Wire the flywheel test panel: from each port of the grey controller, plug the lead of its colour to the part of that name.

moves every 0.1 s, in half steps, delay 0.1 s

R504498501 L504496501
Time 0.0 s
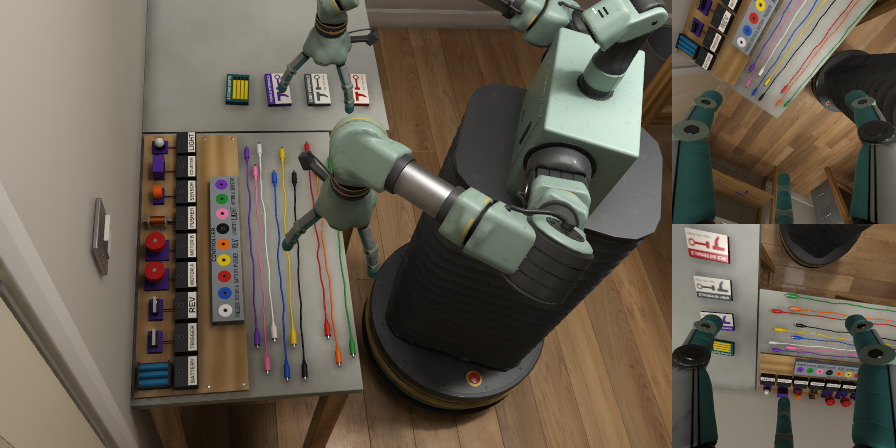C558 R529760496500600500471500404142t500418647i571541647m429541647e577715546 L534738392500600500529500596142t500582647i571459647m429459647e594679354

R504492501 L504492501
R504478501e498484495 L504478501e494482504
R504458501e498466495 L504458501e494464504
R504442501e498450495 L504442501e494448504
R504438501e498446495 L504438501e494444506
R504444501e498450495 L504444501e494446504
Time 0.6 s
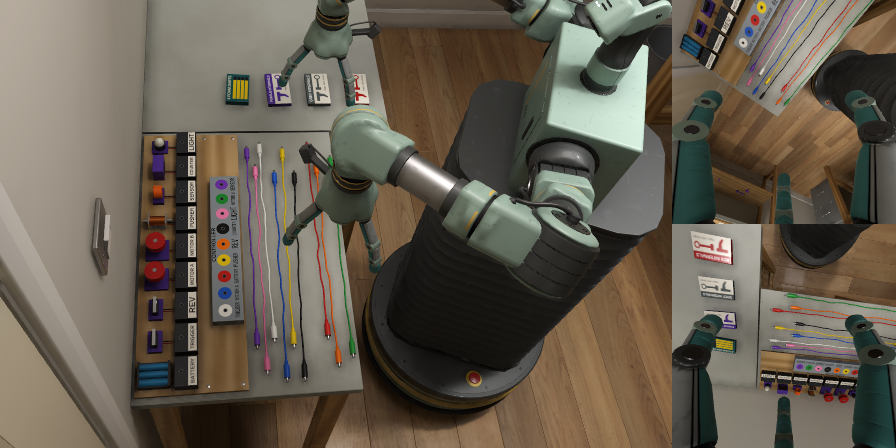C558 R530753496500600500471500404142t500418647i571541647m429541647e577707546 L534731392500600500529500596142t500582647i571459647m429459647e594672355

R502458501e497460497 L503456503e491454501
R501476503 Le490472499
L502490501
L502498501
R504498501
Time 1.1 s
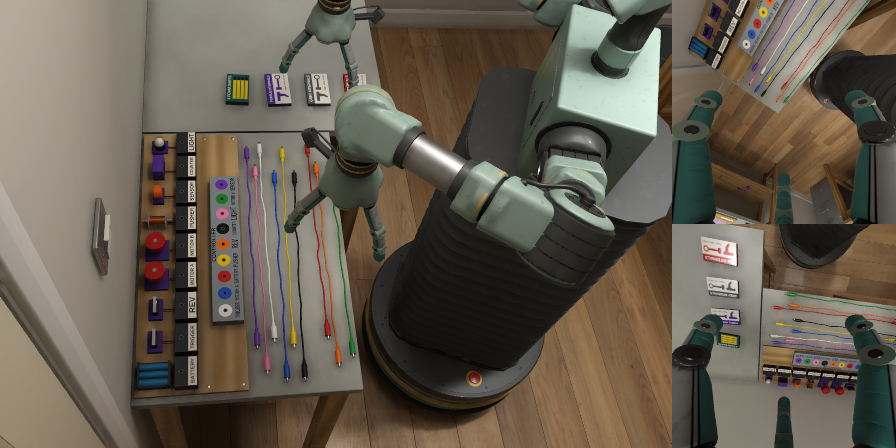C558 R529746496500600500471500404142t500418647i571541647m429541647e577701546 L534725392500600500529500596142t500582647i571459647m429459647e594666354

hold
hold
hold
R504498501
R504500499498502499500
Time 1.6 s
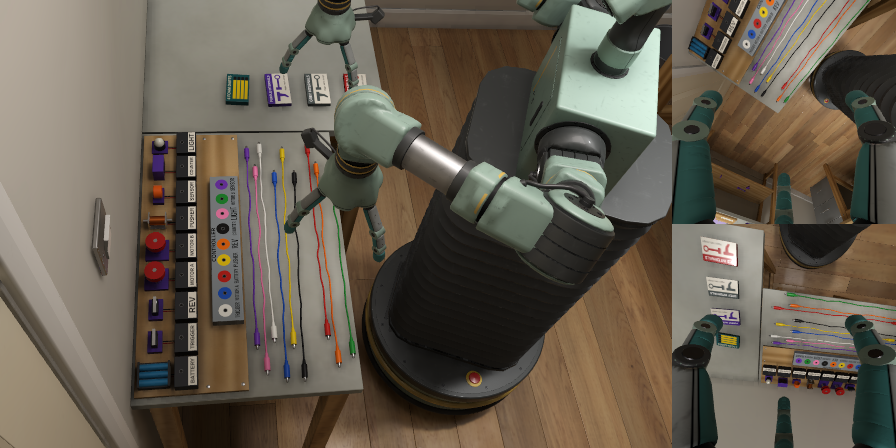C558 R529746496500600500471500404142t500418647i571541647m429541647e577701546 L534724392500600500529500596142t500582647i571459647m429459647e594666354

R504506495496502501500
R504510493492504499500
R506516489490506499500
R505520487488508498500
R506526483484508497500
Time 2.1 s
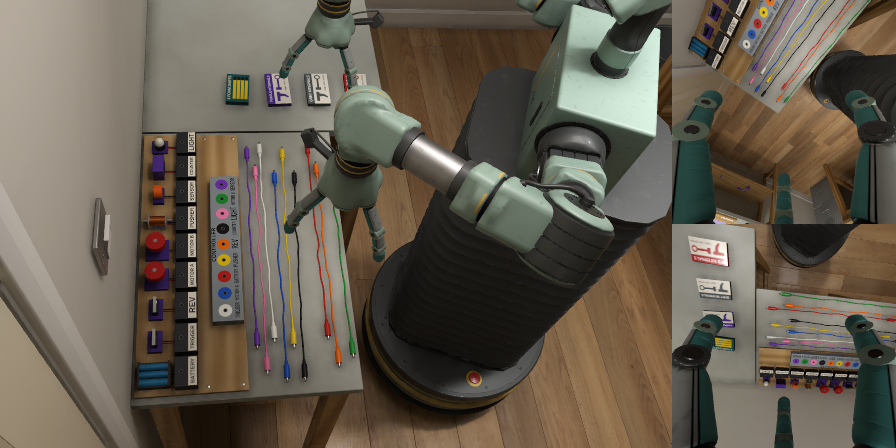C558 R530749493501600494468495405142t500418647i571541647m429541647e577704547 L534724392500600500529500596142t500582647i571459647m429459647e594666354

R505530479482510496500
R506532477480512495500
R507534473476516496500e495560509
R508536471474518495500
R508540469470520494500
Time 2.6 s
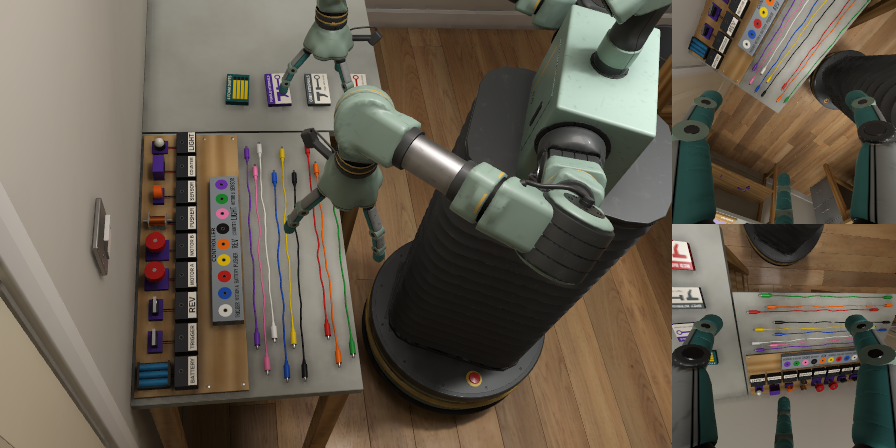C558 R531757487503598478458481411142t500418647i571541647m429541647e576715550 L534725392500600500529500596142t500582647i571459647m429459647e594666354

R509540467469520492500
R509540467467524491500e504580512
R507540467465526490500
R505538466463528490500
R505536468462530489500
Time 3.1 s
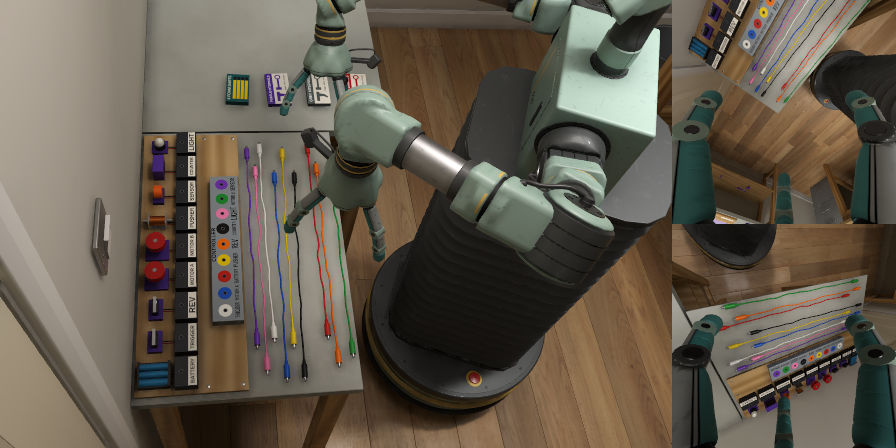C558 R531767479503589454441464427142t500418647i571541647m429541647e578732554 L534724392500600500529500596142t500582647i571459647m429459647e594666354

R503534472460534488500e525596515
R502534475458536488500e533604515
R499532478456540487500e538606513
R494530485454542486500e545604516
R489526494452546486500e552604514
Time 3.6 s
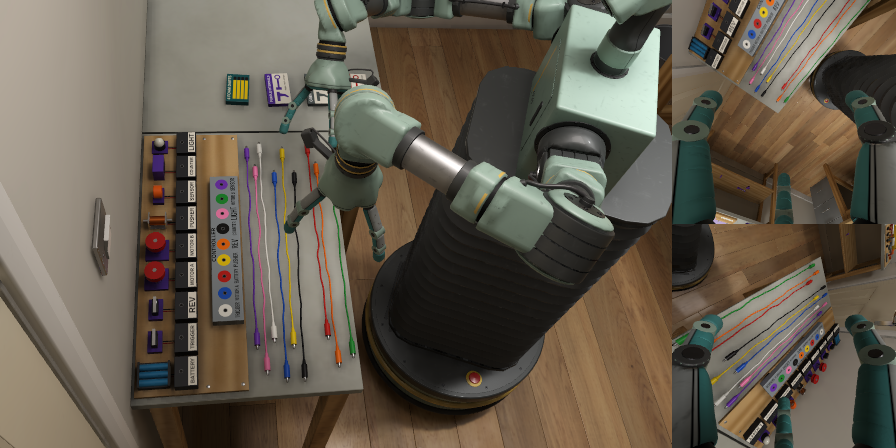C558 R531774472494569428421453461142t500418647i571541647m429541647e585754558 L534724392500600500529500596142t500582647i571459647m429459647e594666354

R480524508451552488500e562602517
R467520522455560491500e566594516
R455512539459564497500e565578520
R445496549466562507500e555556519
R442478552475556517500e542534521
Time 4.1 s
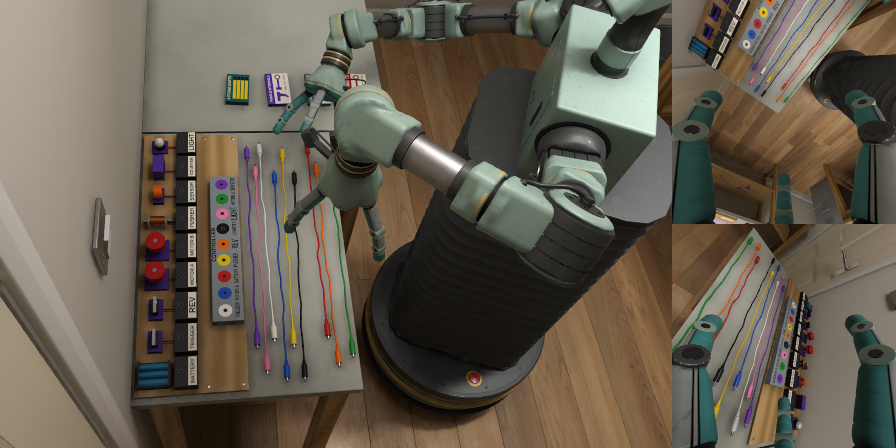C558 R520777478458542420415452520142t500418647i571541647m429541647e599773563 L534724392500600500529500596142t500582647i571459647m429459647e594666354

R443458550481548525500e524512521
R446442547485542533500e515498524
R454426541487536538500e507488523
R465412534490528543500e502482524
R479400524490520547500e499476523
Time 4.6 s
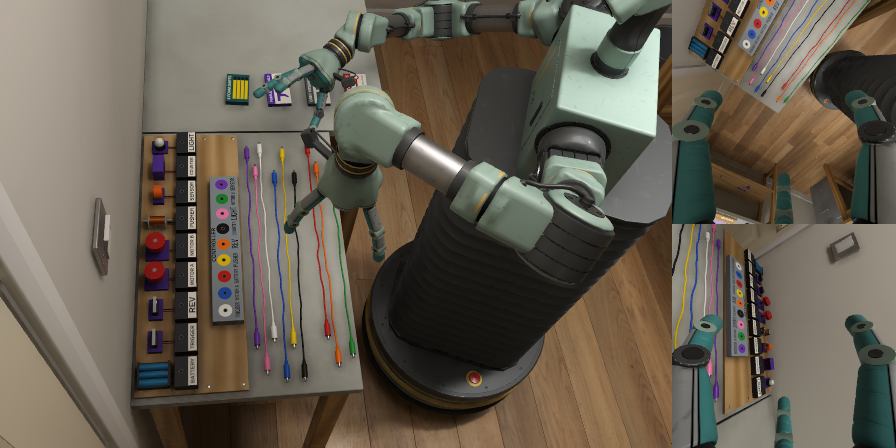C558 R508764487430521432436438546142t500418647i571541647m429541647e603773568 L534725392500600500529500596142t500582647i571459647m429459647e594666354

R494392517489512551500e498472525
R513388506488504553500e498470525
R529390495490496554500e498470525
R547396486493488552500e498468525
R565404476495480551500e498466525
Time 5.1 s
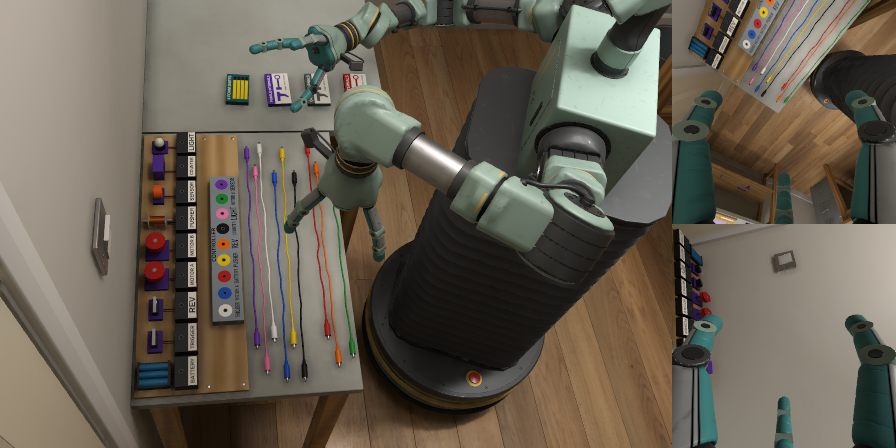C558 R511740488427487433465423553142t500418647i571541647m429541647e603767574 L534724392500600500529500596142t500582647i571459647m429459647e594666354

R580414470500472551500
R595430463503464547500
R607448460508460545500e502468524
R616466457512456540500e503470522
R622488457517454536500e504472520
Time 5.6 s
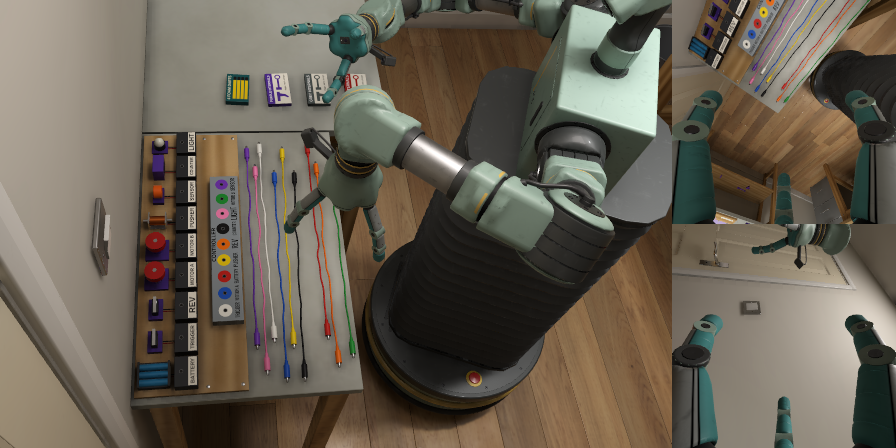C558 R535724478459468415483411542142t500418647i571541647m429541647e604759580 L534724392500600500529500596142t500582647i571459647m429459647e594666354

R626508461526450530500e503468522
R626530467531450526500e504468520
R622548476537450521500e504466520
R619564486540452518500e504468518
R611576498546456514500e506470519
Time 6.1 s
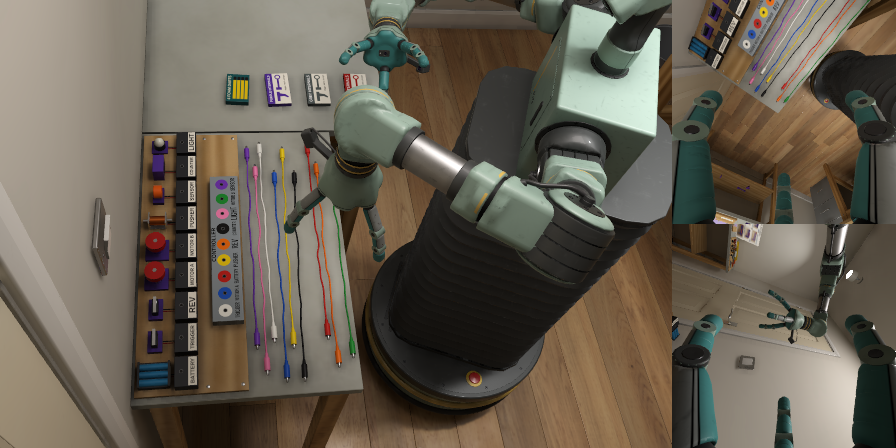C558 R563734471498488401488401512142t500418647i571541647m429541647e606753585 L534724392500600500529500596142t500582647i571459647m429459647e594666354

R602586510551460511500e508470520
R592594521554464508500e507470517
R582600532558468505500e506472515
R570602543560472504500e506472515
R558600554563478502500e507476515
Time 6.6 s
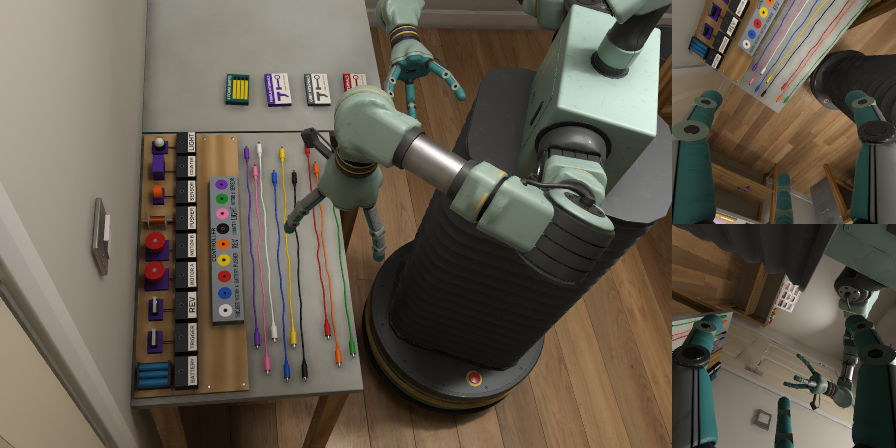C558 R582758477523530407495405468142t500418647i571541647m429541647e608747589 L534724392500600500529500596142t500582647i571459647m429459647e594666354

R548596563563484502500e506472513
R539592571563490501500e508474513
R531586576561494500500e508474513
R521578581561498502500e507476511
R514570583558502503500e507478511
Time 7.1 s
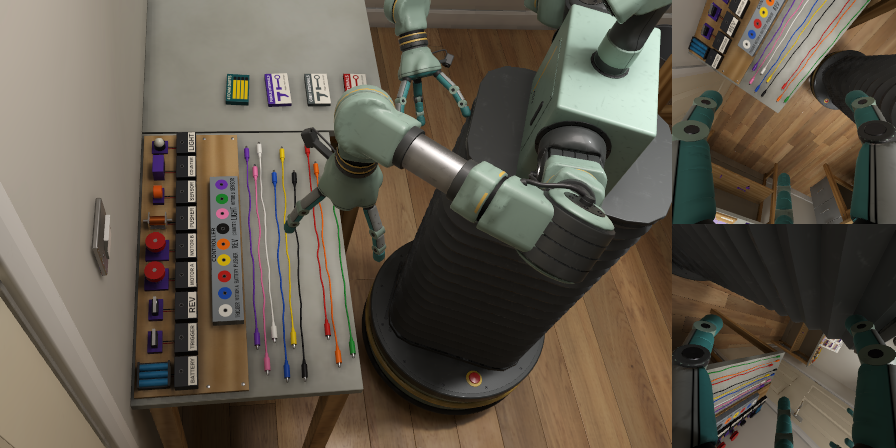C558 R589777492528565430497427432142t500418647i571541647m429541647e611741593 L534724392500600500529500596142t500582647i571459647m429459647e594666354

R509560584556506502500e509482511
R505552584554508504500e506478508
R501542583551510505500e504480506
R498536580549512506500e506480508
R497530577545516505500e508482509
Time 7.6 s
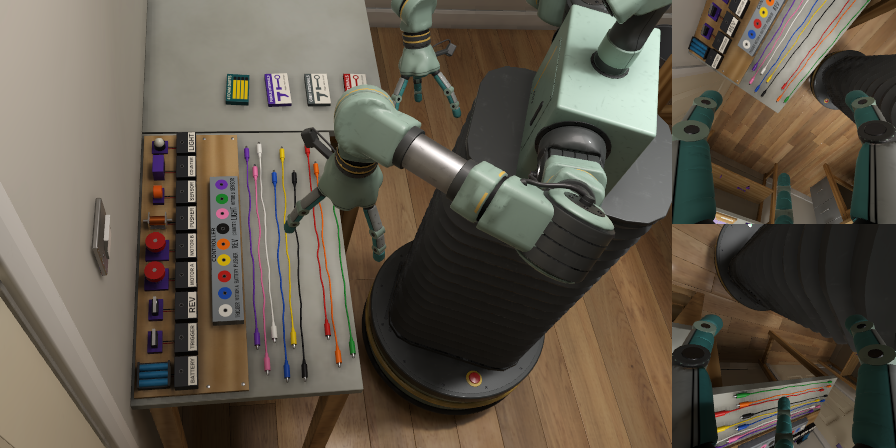C558 R589790512523589460493460409142t500418647i571541647m429541647e613737595 L534724392500600500529500596142t500582647i571459647m429459647e594666354

R496524573540516505500e506484506
R496518568538516507500e506488506
R494512561533516507500e505492504
R495508558532516507500e503488503
R495506551527514507500e506490506
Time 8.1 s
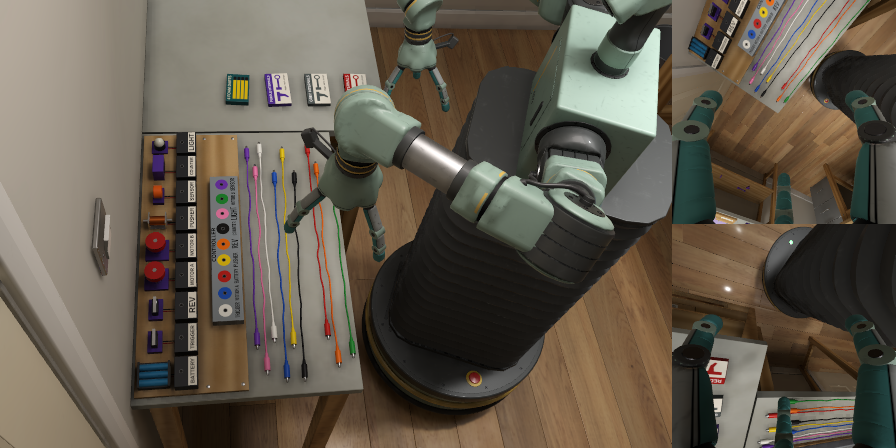C558 R588795529514598486481489402142t500418647i571541647m429541647e615734597 L534724392500600500529500596142t500582647i571459647m429459647e594666354

R496504547525514507500e503490503
R497502541521512507500e505496504
R497498535517510506500
R498498529515508505500
R499498523511508504500
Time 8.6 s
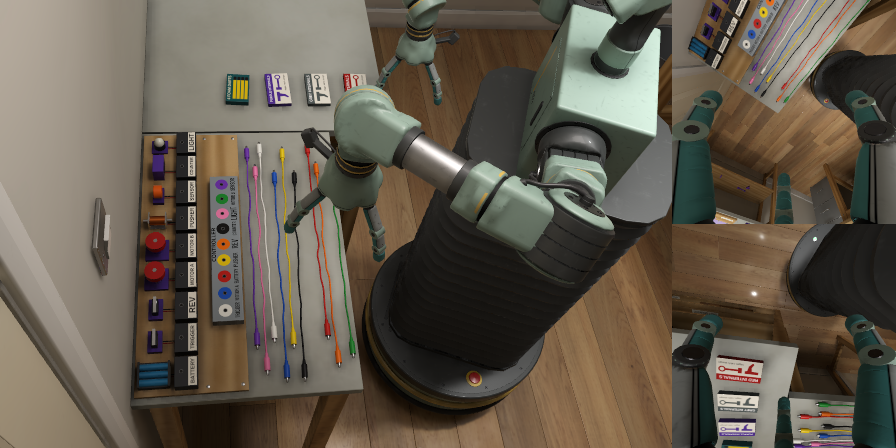C558 R586795537510600498474501403142t500418647i571541647m429541647e616732598 L534724392500600500529500596142t500582647i571459647m429459647e594666354

R500498517509506503500
R501498511506504502500
hold
hold
hold
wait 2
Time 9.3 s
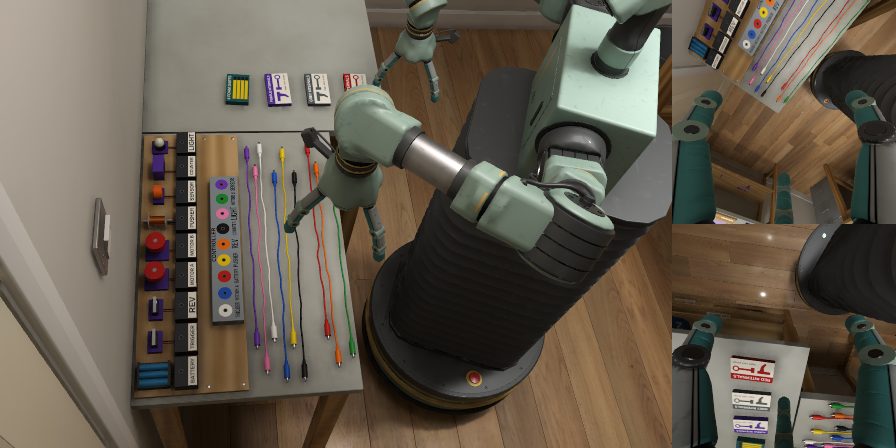C558 R586795539508600502471505404142t500418647i571541647m429541647e616732598 L534724392500600500529500596142t500582647i571459647m429459647e594666354

R504496501
hold
R506496502
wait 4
L503498499
L504500495500496500500
L506502489500490500500
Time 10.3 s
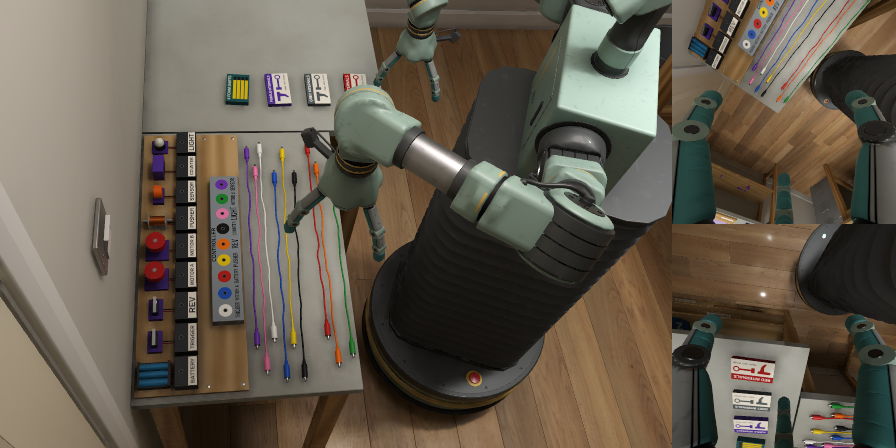C558 R586795539508600502471505404142t500418647i571541647m429541647e617731599 L534724392500600500529500596142t500582647i571459647m429459647e594666354

L508504484500484500500
L510508478502478501500
L512512470502472501500
L514516467503466499500
L517518463503462499500
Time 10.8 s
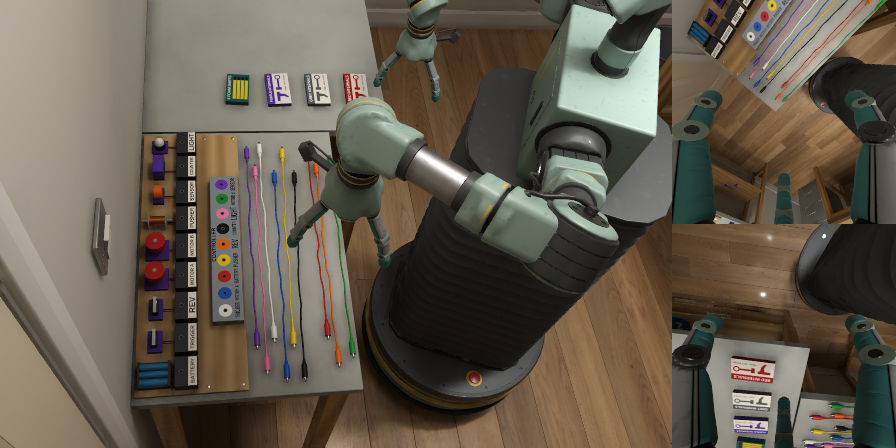C558 R586795539508600502471505404142t500418647i571541647m429541647e617731599 L535727388500600501513499599142t500582647i571459647m429459647e597669350

L518524460503456497500
L521530458503452497500
L523536457504446495500
L523540457504444495500
L524546460504440493500
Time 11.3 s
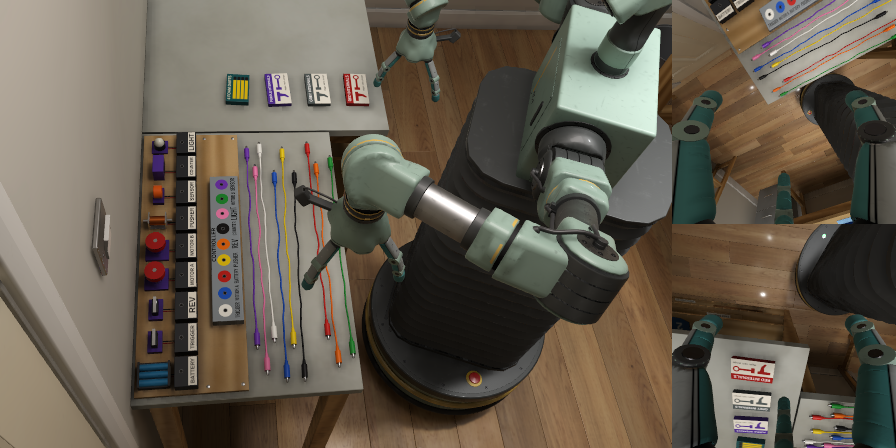C558 R586795539508600502471505404142t500418647i571541647m429541647e617731599 L539735377502600505473495596142t500582647i571459647m429459647e602677342

L527552465505438491500
R502498501 L527558469504436489500
L527564476504434489500
L527570482505432487500e507568468
L528574493505432485500e502578469
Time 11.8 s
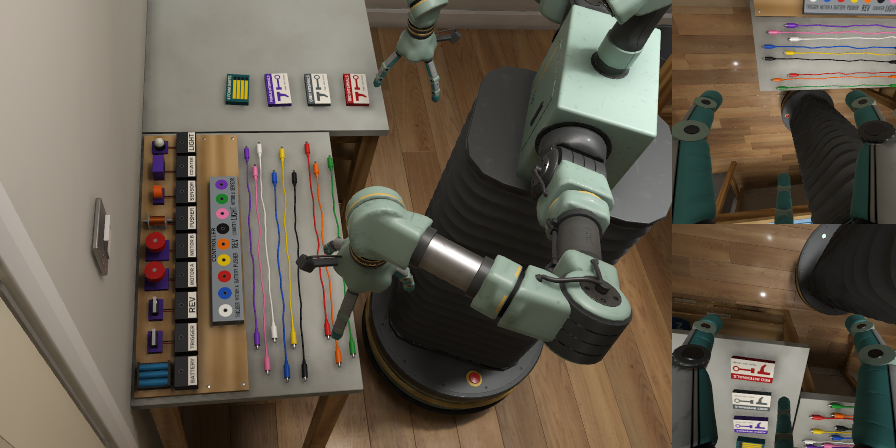C558 R586795539508600502471505404142t500418647i571541647m429541647e617731599 L545749371506599511430496571142t500582647i571459647m429459647e606689335

L527576503504432482500e496580473
R502498501 L525578513502432482500e493582478
L522578522500434481500e486580485
L521578532501436479500e480586489
L519578543499438478500e474584495
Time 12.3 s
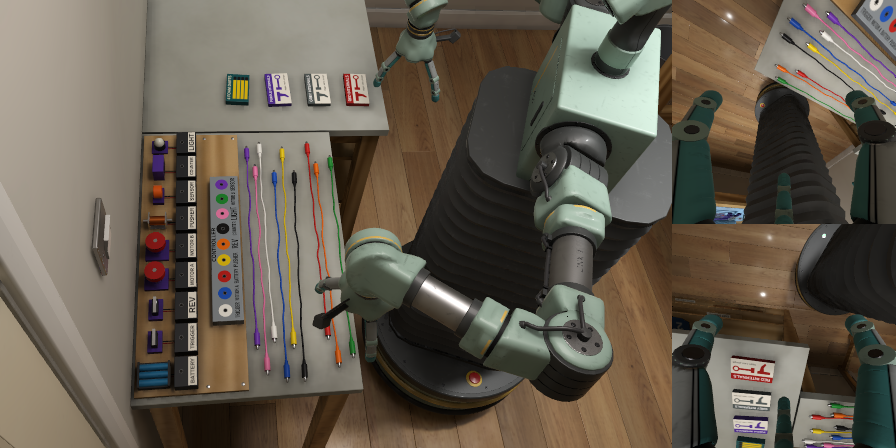C558 R586795539508600502471505404142t500418647i571541647m429541647e617731599 L549765373512598518405506531142t500582647i571459647m429459647e604707330

L518574553497438478500e469586498
L515572562495440477500e462586506
L512564570494444479500e456584512
L512560576493446478500e449578519
L511554580490450480500e445572525
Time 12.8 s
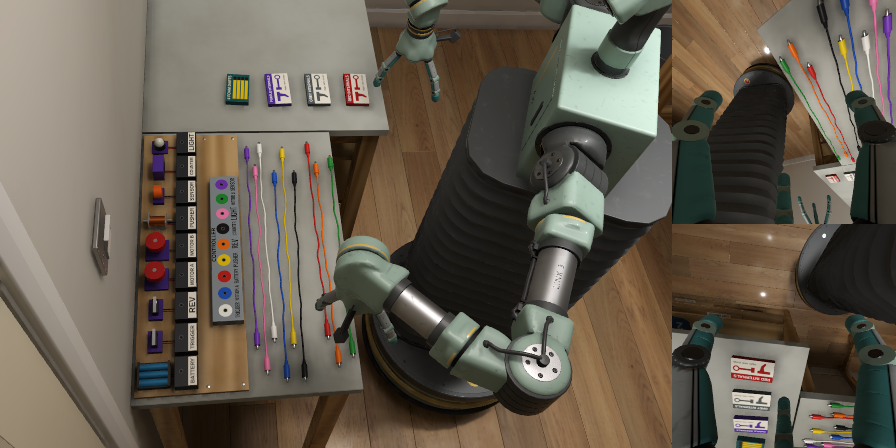C558 R586795539508600502471505404142t500418647i571541647m429541647e617731599 L552781386519596522404523486142t500582647i571459647m429459647e597724331

L509546584487452483500e440564532
L509540585484454484500e436556537
L509534585484456486500e435548541
L508528583483458488500e434540545
L508522581482460492500e435532548
